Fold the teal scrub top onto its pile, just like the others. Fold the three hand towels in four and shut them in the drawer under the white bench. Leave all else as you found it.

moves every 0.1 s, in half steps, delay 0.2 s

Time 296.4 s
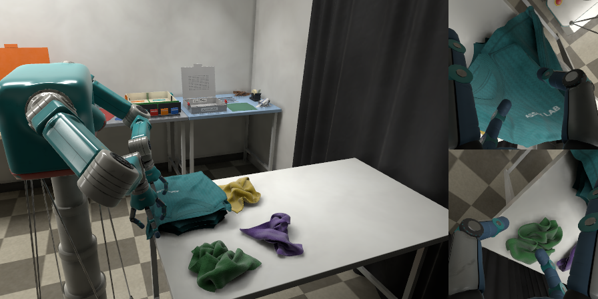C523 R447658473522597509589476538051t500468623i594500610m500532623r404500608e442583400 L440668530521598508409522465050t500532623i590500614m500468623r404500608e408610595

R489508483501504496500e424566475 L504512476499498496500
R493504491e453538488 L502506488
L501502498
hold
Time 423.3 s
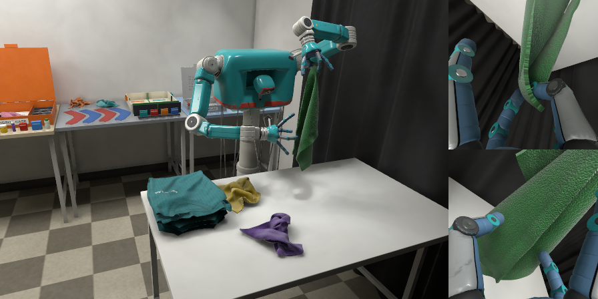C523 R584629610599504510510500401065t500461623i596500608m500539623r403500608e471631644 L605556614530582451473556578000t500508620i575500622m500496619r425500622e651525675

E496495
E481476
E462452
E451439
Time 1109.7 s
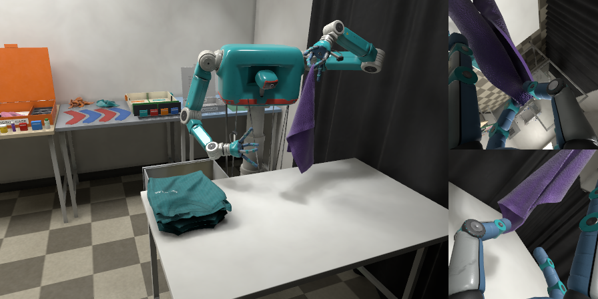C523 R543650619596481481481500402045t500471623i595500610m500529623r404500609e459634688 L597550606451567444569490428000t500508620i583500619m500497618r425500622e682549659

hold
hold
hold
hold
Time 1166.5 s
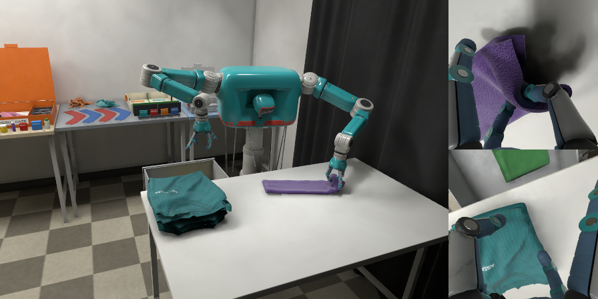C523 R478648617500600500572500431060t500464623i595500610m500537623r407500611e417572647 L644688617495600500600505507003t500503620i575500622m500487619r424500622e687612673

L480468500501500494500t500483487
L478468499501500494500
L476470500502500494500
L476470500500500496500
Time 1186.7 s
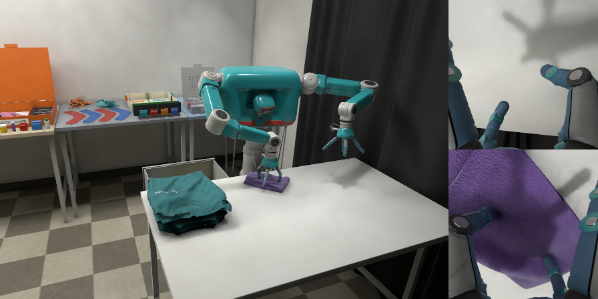C523 R563695626500600500592500460086t500450623i595500610m500550624r407500611e496617614 L657657630505599488524511596060t500537623i596500609m500463623r410500614e698592693

R483498510500512500500i493500505r505500504
R481498509500512500500t500506499i494500505m500492499
R481498509500510500500t500505499i496500503m500495499
R482498507500510500500t500504500i497500502r500500499e486494496
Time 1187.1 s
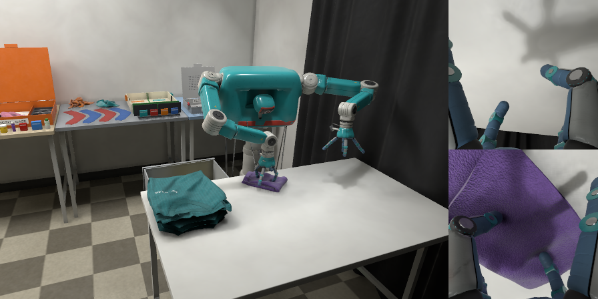C523 R558696628500600500588500452064t500460623i589500614m500538623r411500615e493617614 L657657630505599488524511596060t500537623i596500609m500463623r410500614e698592693

R483498508500510500500i501500499m500498500r498500499e487498499
R483498510500512500500e485502500
R481498509500512500500t500501500r499500499
R481498509500512500500i503500498r499500499
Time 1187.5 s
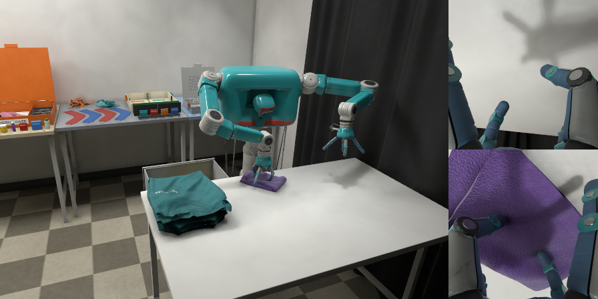C523 R555695629500600500584500446059t500464623i588500615m500536622r410500614e489617614 L657657630505599488524511596060t500537623i596500609m500463623r410500614e698592693

R483498510500510500500i503500498r498500498
R481498509500510500500i503500498r497500498
R482498507502510501500i503500497r497500498
R482498507502512501500
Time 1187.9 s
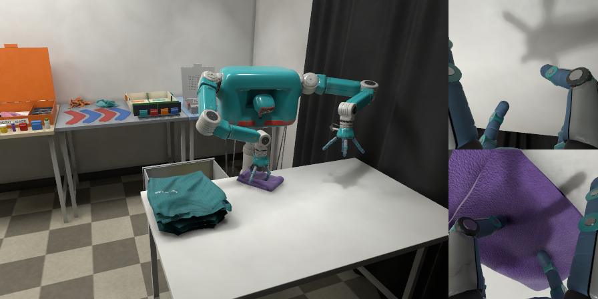C523 R551696631500600500579500439058t500464623i592500612m500536623r408500612e485618614 L657657630505599488524511596060t500537623i596500609m500463623r410500614e698592693

R482498507500512500500i502500498r499500499
R483498508500510500500r498500498
R486498507500508500500
R489498506500506500500i504500497
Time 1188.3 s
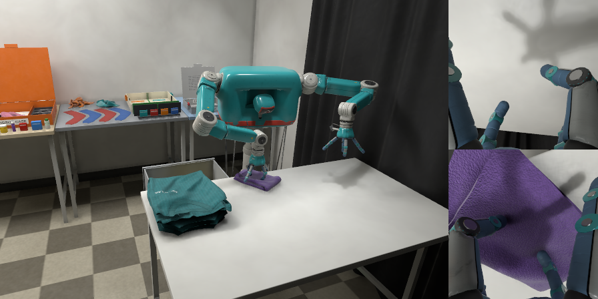C523 R547696632500600500573500432058t500464623i592500613m500536623r407500611e482619614 L657657630505599488524511596060t500537623i596500609m500463623r410500614e698592693

R493498506500504500500
R497498503
hold
hold
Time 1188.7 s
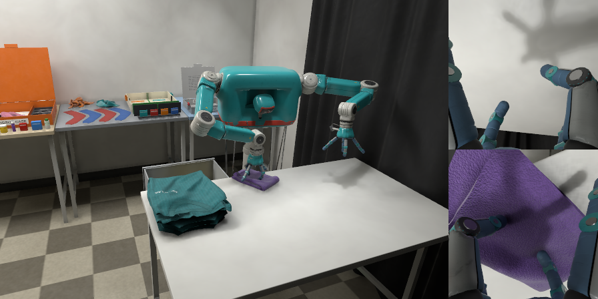C523 R546696633500600500572500430058t500464623i595500610m500536623r407500611e480619614 L657657630505599488524511596060t500537623i596500609m500463623r410500614e698592693

E497501
E481510
E451525
E419542
E397553
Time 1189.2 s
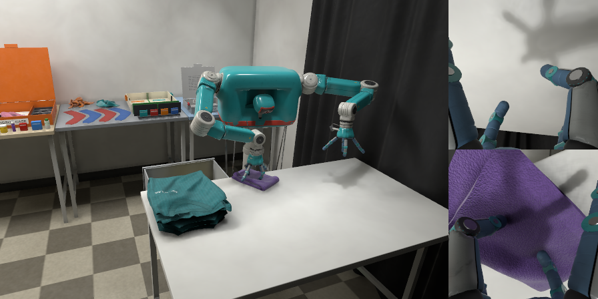C523 R546696633500600500572500430058t500464623i595500610m500536623r407500611e480619614 L657657630505599488524511596060t500537623i596500609m500463623r410500614e698592693

E396554
E416544
E448527
hold
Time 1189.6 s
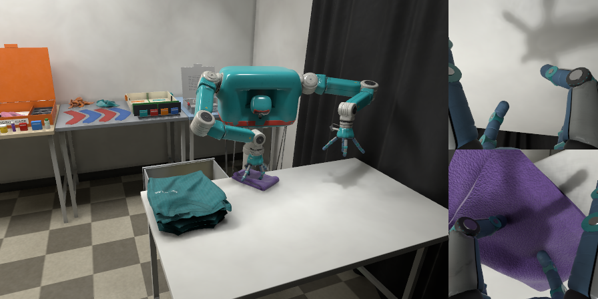C523 R546696633500600500572500430058t500464623i595500610m500536623r407500611e480619614 L657657630505599488524511596060t500537623i596500609m500463623r410500614e698592693

hold
hold
hold
hold
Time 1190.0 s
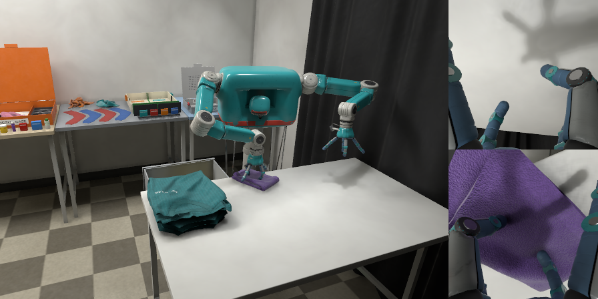C523 R546696633500600500572500430058t500464623i595500610m500536623r407500611e480619614 L657657630505599488524511596060t500537623i596500609m500463623r410500614e698592693

hold
R499498504m500501500r497500497
R497498507500502500500t500496501m500504501
R495498509500504500500t500491501i501500499m500508501r498500498
R495498509500506500500t500489500m500510500
R494498511500506500500t500491500m500509500r498500498
R492498513500506500500t500493500m500508500r498500498
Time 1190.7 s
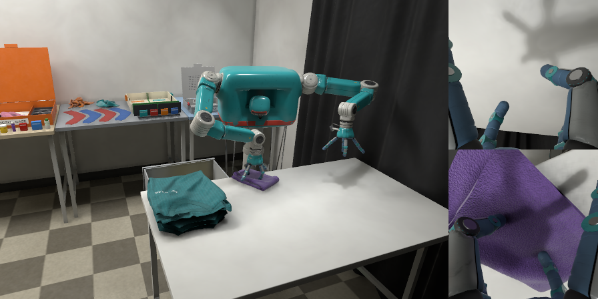C523 R545695634500600500570500429067t500460623i595500609m500540623r408500612e480620615 L657657630505599488524511596060t500537623i596500609m500463623r410500614e698592693

R492498513498506500500t500495500m500506500r496500496
R492498513500506500500
R494498515500508500500
R494498513500508500500t500503500m500495500
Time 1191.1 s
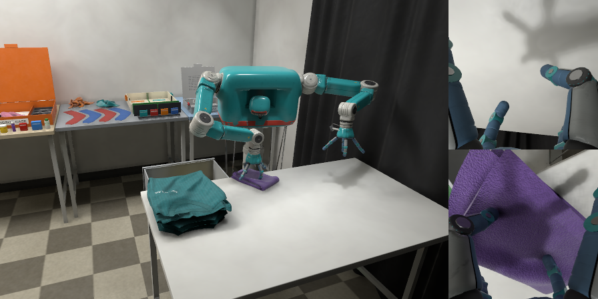C523 R544695636500600500567500426084t500452623i596500609m500549623r408500613e478621615 L657657630505599488524511596060t500537623i596500609m500463623r410500614e698592693

R494498513500506500500t500511499i497500503m500485499r498500498
R494498511500504500500t500517498i495500504m500476497r501500501
R495498509500504500500t500516498i495500504m500477496r503500503
R497498507t500512498i495500504m500485497r504500503
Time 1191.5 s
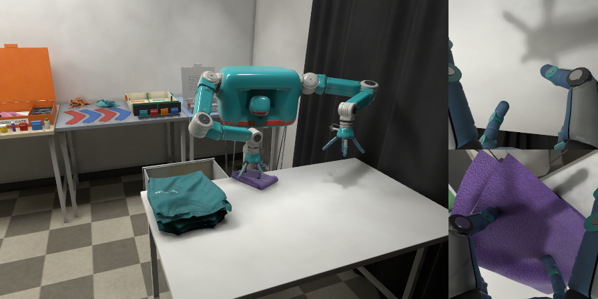C523 R542695639500600500563500422065t500460622i594500610m500539622r409500613e477622616 L657657630505599488524511596060t500537623i596500609m500463623r410500614e698592693

Rt500507499i495500504m500493499r504500503
Rt500504500i495500504m500499501r503500502
Rt500502501i494500504m500501502r501500501
Rt500500502i499500501m500502502r499500499
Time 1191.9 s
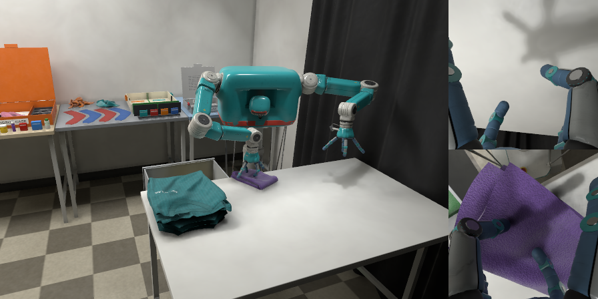C523 R542696640500600500562500422040t500471621i589500614m500525620r413500616e477622616 L657657630505599488524511596060t500537623i596500609m500463623r410500614e698592693

Ri502500499m500502501r497500498
Rt500500501m500501501r496500497
Rt500501500i505500496r496500497
R500490500t500498500i503500497m500503501
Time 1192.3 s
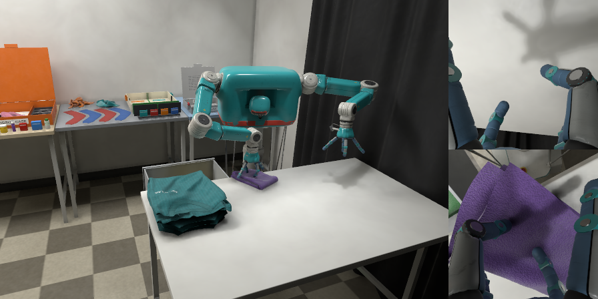C523 R542696640500600500562500422041t500472623i588500615m500526622r412500616e477622616 L657657630505599488524511596060t500537623i596500609m500463623r410500614e698592693

R498480500t500489501i506500495m500513502r496500497
R498474502498500498500t500479501i506500495m500522501r496500497
R498472502495498497500t500479500m500522500r496500497
R496472503495496497500i506500495r496500497
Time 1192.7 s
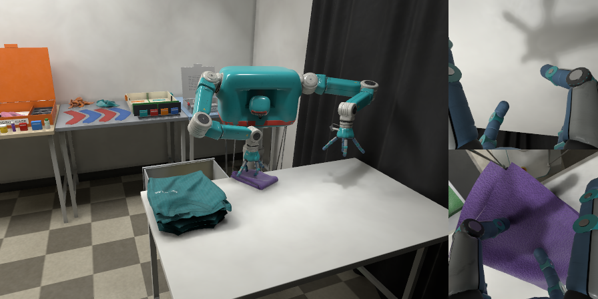C523 R542692640500600500562499422060t500463624i590500614m500536624r408500612e476621615 L657657630505599488524511596060t500537623i596500609m500463623r410500614e698592693

R494472503495496495500i505500495
R495472505495496495500i503500497r498500498
R495472505495494495500i502500498e491482493
R495478505495496495500i503500497m500501500e493484493
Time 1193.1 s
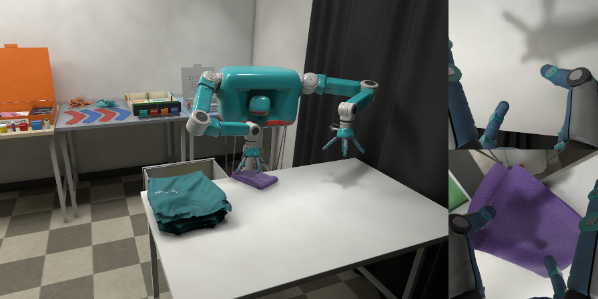C523 R541686641505600496565494424089t500449623i594500611m500551623r404500609e474618614 L657657630505599488524511596060t500537623i596500609m500463623r410500614e698592693

Ri503500497 L500498502
R498496502500500500500
Ri503500497
hold
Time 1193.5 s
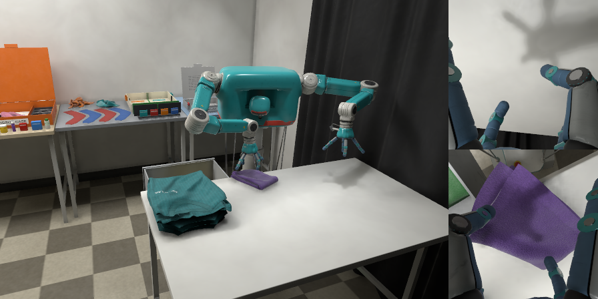C523 R540684641506600494566491425089t500449623i593500611m500551623r404500609e474616614 L657657630505599488524511596060t500537623i596500609m500463623r410500614e698592693

R500500500 L500496502
Re501500504 L500490502e500494500
R500500502e501496504 L500484502e500490500
Re501492506 L498478500e500488500
Re499490508 L498474500e500484502
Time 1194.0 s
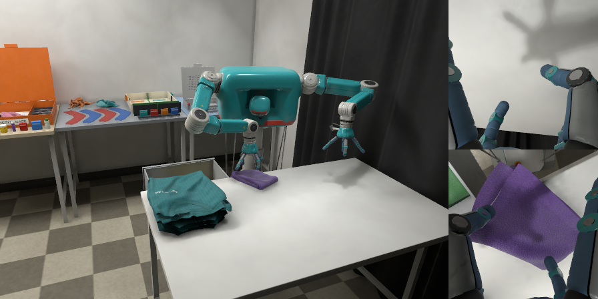C523 R540684641506600494566491425089t500449623i593500611m500551623r404500609e474615614 L657655630505599488524511596060t500537623i596500609m500463623r410500614e698591693

Re500486510 L500468500e500476502
Re500484510 L500464502e500472502
Re502484510 L500460502e500470502
Re502484510 L500458502e500468502
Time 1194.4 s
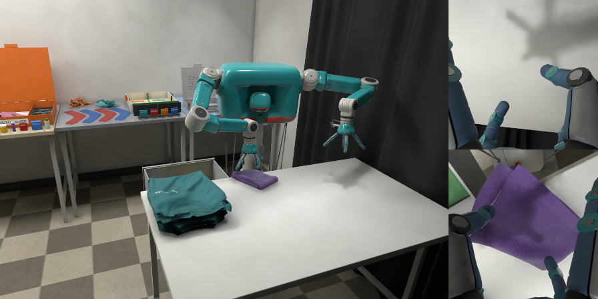C523 R540684641506600494566492425089t500449623i593500611m500551623r404500609e474612616 L657649630505599488524511596060t500537623i596500609m500463623r410500614e698586693

Re502482512 L500456502e500466502
Re502480512 L498456502e500464502
R500498502e502480512 L498456502e500464500
Re502482512 L500458500e500466500
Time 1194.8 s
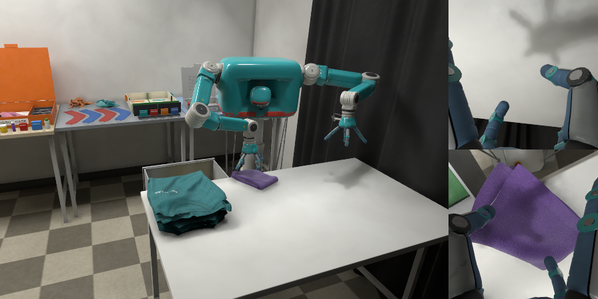C523 R540685641506600494566492425089t500449623i593500611m500551623r404500609e474608618 L657641630505599488524511596060t500537623i596500609m500463623r410500614e698578694

Re502482512 L500460500e500468502
Re504480511 L500462502e500470502
R500496500e504480511 L498466502e498472502
Re502484510 L500472502e500478500
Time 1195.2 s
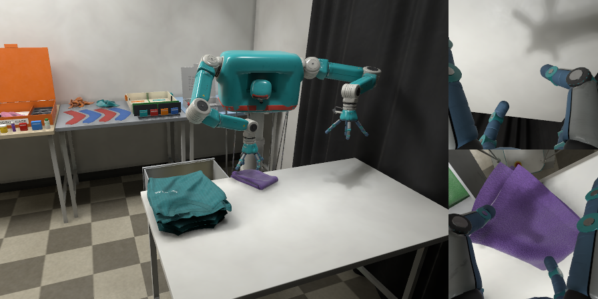C523 R540685641506600494566492425089t500449623i593500611m500551623r404500609e475604620 L657631630505599488524511596060t500537623i596500609m500463623r410500614e698571694

Re501490508 L500478500e500484500
L500484500
R500496502 L500488502
hold
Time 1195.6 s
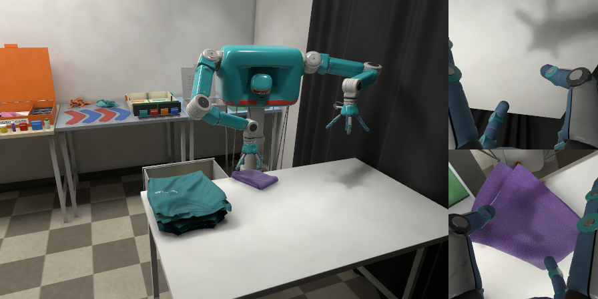C523 R540684641506600494566492425089t500449623i593500611m500551623r404500609e475602622 L657627630505599488524511596060t500537623i596500609m500463623r410500614e698568694

hold
hold
hold
R497496505498498498500t500503500i503500498m500496500
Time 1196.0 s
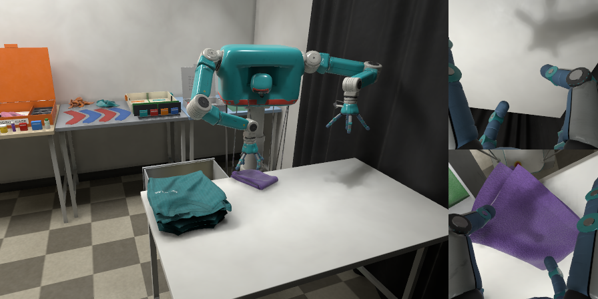C523 R540684641506600494566492425089t500449623i593500611m500551623r404500609e475602622 L657627630505599488524511596060t500537623i596500609m500463623r410500614e698567694

R491498510493496495500t500507500i501500499m500490500r504500503
R482498515488494492500t500502500i503500498m500496500r500500501
R477498520484494489500t500499500m500502500r499500499
R474500525480490487500
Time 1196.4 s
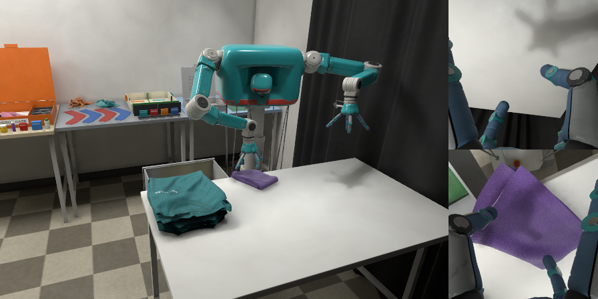C523 R539684642509599490567486427079t500453623i595500610m500545623r406500610e472603623 L657627630505599488524511596060t500537623i596500609m500463623r410500614e698567694

R472500527477488486500m500503500
R472500525477490484500i502500498
R473502523477492482500i502500498e461514531
R475508522477494482500
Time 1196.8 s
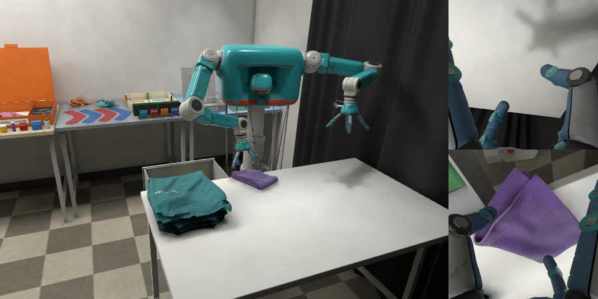C523 R532685647523594474570465437085t500450623i595500610m500549623r404500608e464606628 L657627630505599488524511596060t500537623i596500609m500463623r410500614e698567694

R475516522479496483500
R477524522481498485500
R481526517483498485500
R486530513483498485500
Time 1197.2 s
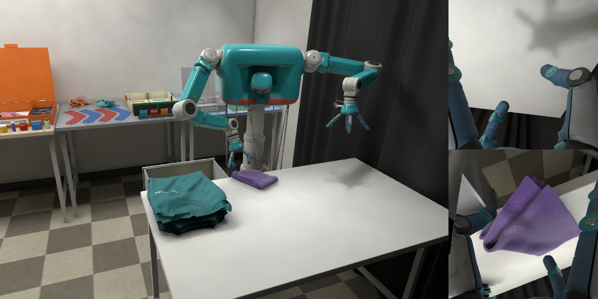C523 R528688651533586462567450445085t500450623i595500610m500549623r404500608e456611636 L657627630505599488524511596060t500537623i596500609m500463623r410500614e698567694

R490532510483498485500e486524537 L500498500
R497530505486498488500e498520525
R504524497
R507518495497500496500
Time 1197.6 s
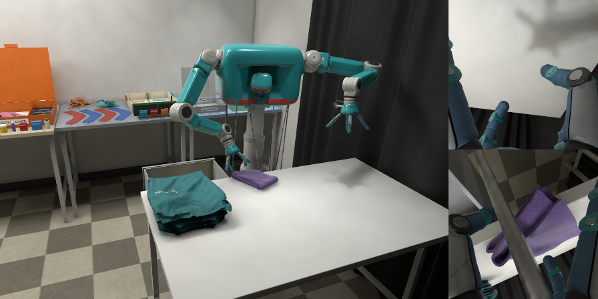C523 R526695653543578453562437452085t500450623i595500610m500549623r404500608e453616643 L657627630505599488524511596060t500537623i596500609m500463623r410500614e698567694

R507512495
hold
hold
hold
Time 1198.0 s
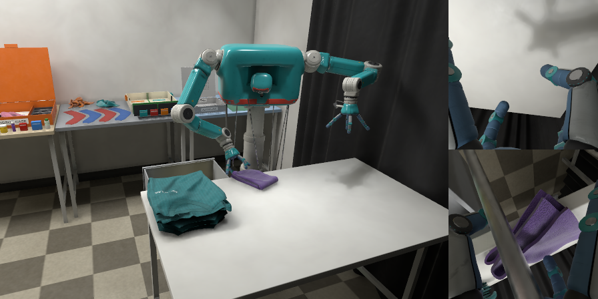C523 R527698652544576452561436453085t500450623i595500610m500549623r404500608e454617645 L657627630505599488524511596060t500537623i596500609m500463623r410500614e698567694

R504500497498500498500t500501500
R505502495495500495500
R507504495493500493500
R507504495493500495500m500499500
R507504495495498495500t500504500i501500499m500493500r501500501
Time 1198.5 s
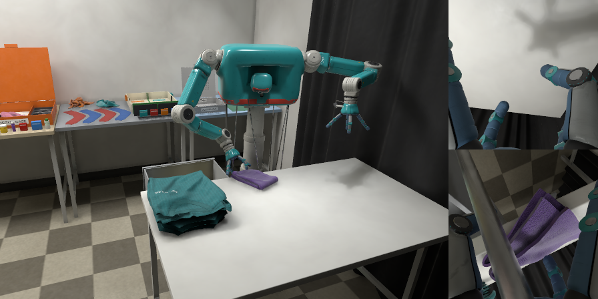C523 R528699651546573450559433455085t500451623i595500610m500549623r404500608e454618646 L657627630505599488524511596060t500537623i596500609m500463623r410500614e698567694

R507502495495498493500t500503500i502500498m500497500r499500500
R507502495t500506500i501500499m500491500r501500501
R507502495t500502500i502500498m500499500r499500500
R507500495t500503500m500494500r501500501
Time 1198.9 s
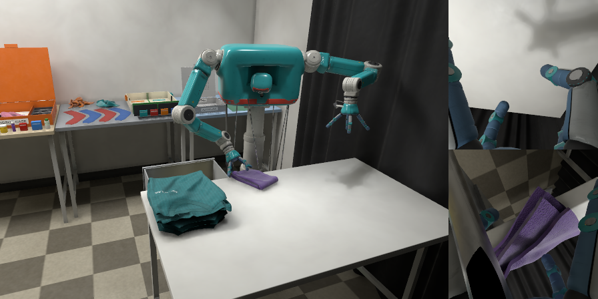C523 R530700649549570448556429458077t500454623i594500610m500545623r403500608e455619647 L657627630505599488524511596060t500537623i596500609m500463623r410500614e698567694

R505500495t500500501m500499500r499500499
R505500495t500501500i503500497m500501500
R505500495t500503500i502500498m500499500
R505500495t500504499m500494499
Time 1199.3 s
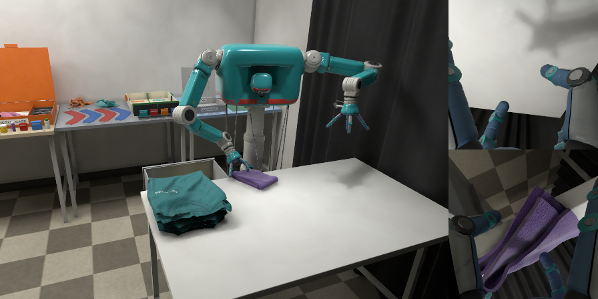C523 R531701648549570448556429458072t500456624i594500611m500541623r404500609e456620647 L657627630505599488524511596060t500537623i596500609m500463623r410500614e698567694

R505500495t500503500m500497500
R504500497t500505499m500493499r499500499
R502500500502500502500t500510499i499500500m500487498r502500501
R500502502505502503500t500502500i503500497m500498500r499500499
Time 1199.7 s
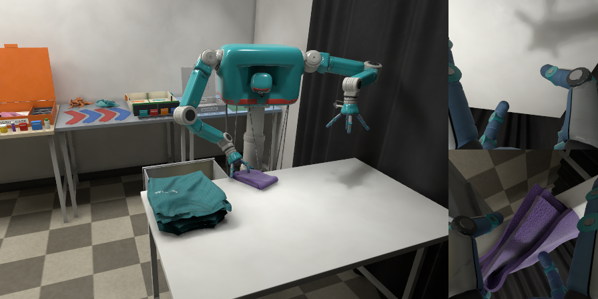C523 R532701647549570448556429458064t500461623i593500611m500538623r405500610e457620646 L657627630505599488524511596060t500537623i596500609m500463623r410500614e698567694

R502500500505502505500t500505499i502500498m500493499r499500499
R502500500503500506500t500498501i506500494m500505501r498500498
R502500500503500506500i505500496m500501501r496500497
R500500500505500505500t500499501i503500497m500504501
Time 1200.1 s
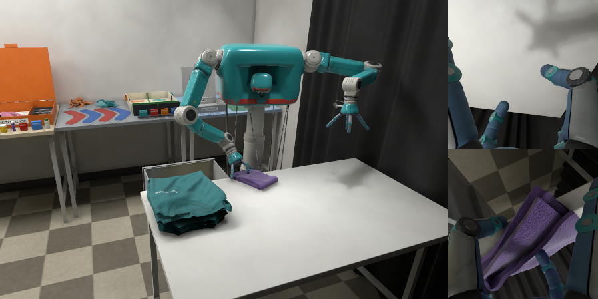C523 R533702647547573450558432456051t500466622i592500612m500531622r407500612e458619646 L657627630505599488524511596060t500537623i596500609m500463623r410500614e698567694

R502498500505500505500i503500497r498500498
Ri502500498m500502501r497500497
R500500500m500501501
R498500500500500498500t500505499i501500500m500494499r497500497
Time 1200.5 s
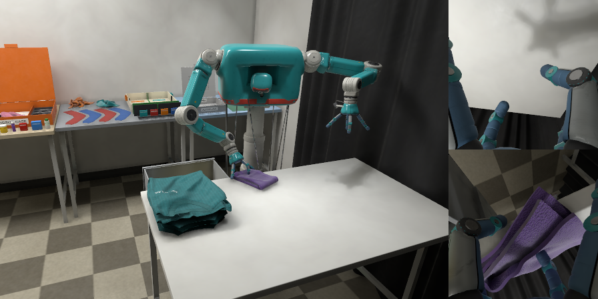C523 R533702647544576452560435453056t500465623i595500609m500534623r407500612e459619644 L657627630505599488524511596060t500537623i596500609m500463623r410500614e698567694

R496498503497500496500t500503500m500496500e500500500
R496496503495500497500t500505499i499500501m500492498
R497496505495500497500t500511497i497500503m500482495r499500499
R495498505497500496500t500502500i501500499m500497499r496500497
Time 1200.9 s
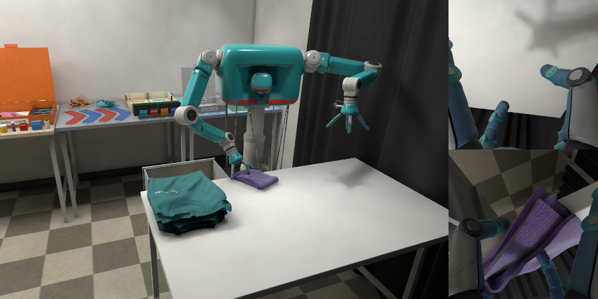C523 R533702647546574450559433455050t500469623i595500610m500532623r408500612e458619644 L657627630505599488524511596060t500537623i596500609m500463623r410500614e698567694

R495498505497500494500t500509498i500500499m500486496r498500498
R495498505495498495500t500516494i498500502m500477490r500500499
R497496505495498495500t500521490i495500504m500470484r504500503
R497498505495500497500t500515493i495500504m500476488r504500503
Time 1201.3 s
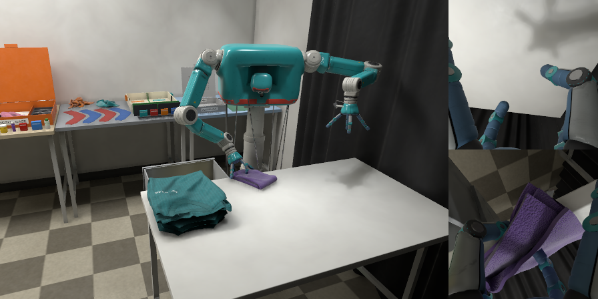C523 R532702648548571449557430457027t500480620i594500610m500520620r408500612e457620646 L657627630505599488524511596060t500537623i596500609m500463623r410500614e698567694

R495500505497500496500t500505499i494500504m500488495r504500503
R494500503497500496500t500499503i495500504m500495500
R494500503t500497503m500498501r501500501
R496500503498500498500t500498503m500499502
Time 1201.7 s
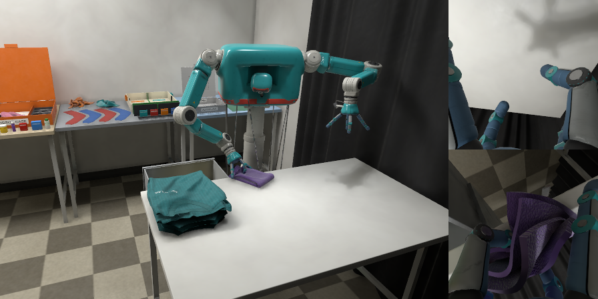C523 R531701648551568447555427459010t500489618i585500617m500512618r415500617e455620648 L657627630505599488524511596060t500537623i596500609m500463623r410500614e698567694

R496500503497500496500
Rt500500502i502500499m500500502r498500499
Rt500500501i503500498m500500502r496500497
Rt500499501i504500497m500501502r495500496
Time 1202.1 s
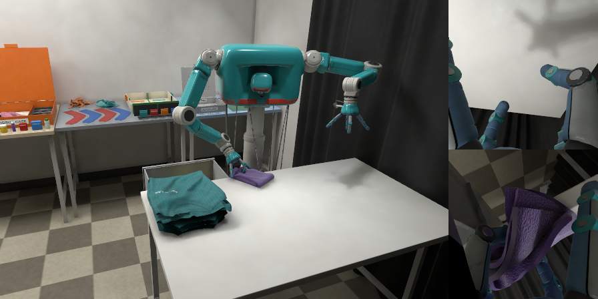C523 R531701649552566446553425461015t500486622i586500617m500514620r414500617e455620649 L657627630505599488524511596060t500537623i596500609m500463623r410500614e698567694

Ri505500496r495500496
Rt500499500i505500496m500501501r494500496
Ri505500496r494500495
Ri506500496r494500495
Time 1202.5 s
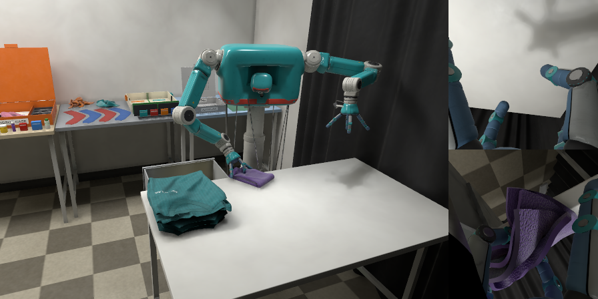C523 R531701649552566446553425461018t500484622i588500615m500515622r412500616e455620649 L657627630505599488524511596060t500537623i596500609m500463623r410500614e698567694

hold
R500498498498500500500r498500499
R496498501495500497500t500498501i503500497m500502501r499500499
R494500503495500495500t500494501i503500497m500506501r498500498
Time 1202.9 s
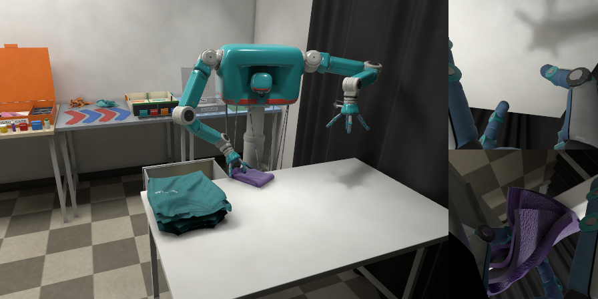C523 R531701649553565446553425461019t500484622i592500612m500516622r407500611e455620649 L657627630505599488524511596060t500537623i596500609m500463623r410500614e698567694

R496500503t500493501i503500497m500507501r497500498
R498500502497500496500t500493500m500507500r497500497
Rm500507500r497500497
R500500502498500498500t500495500m500508500r498500498
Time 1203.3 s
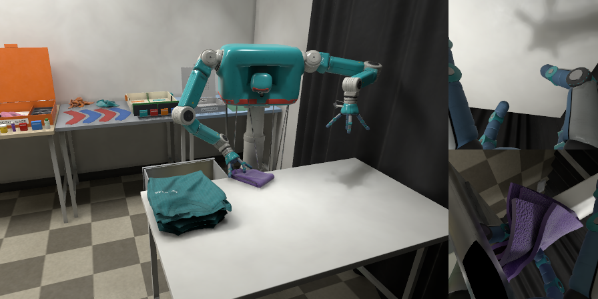C523 R530701649555562444551422463034t500476623i596500609m500523623r406500610e454621651 L657627630505599488524511596060t500537623i596500609m500463623r410500614e698567694

R498500502498500498500m500507500
R498500502497500496500t500495500m500508500
R498500502m500503500
R498500502t500495500m500503500
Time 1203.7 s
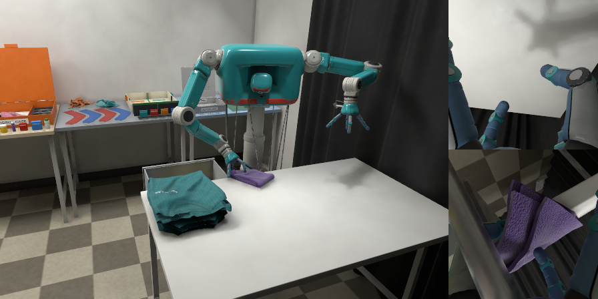C523 R529702650556560443549420465047t500471623i596500608m500532623r404500609e454622652 L657627630505599488524511596060t500537623i596500609m500463623r410500614e698567694

R498500502498498498500m500501500
R496500503t500495500m500503500
R497500505498500498500
R497500505t500495500m500505500
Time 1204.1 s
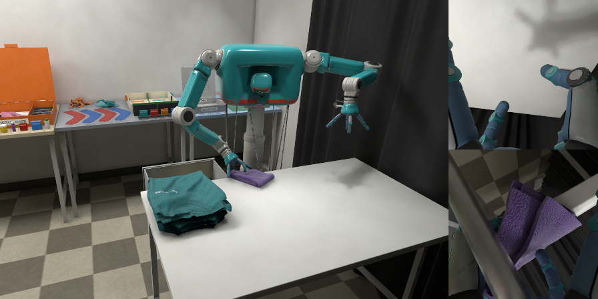C523 R529702650557559442549420466054t500466623i596500608m500534623r404500609e453622652 L657627630505599488524511596060t500537623i596500609m500463623r410500614e698567694

R499500504500500498500
R498500502
Rm500501500
hold
